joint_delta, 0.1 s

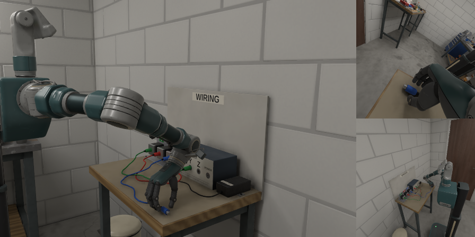R joints 97 76 -125 90 -81 103 22, 316 -478 25, -9 -13 -99, -99 13 7, 33, tips 16 22 124, 21 71 125, 4 71 125, -12 71 121, -27 73 109. Torso joints 718. Base. Camera -240 -1167 459, 66 74 -16, 75 -66 1

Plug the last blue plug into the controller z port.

R487492498493502485498492t499501500i500499500m500498500r500499500l500498500 B500500500
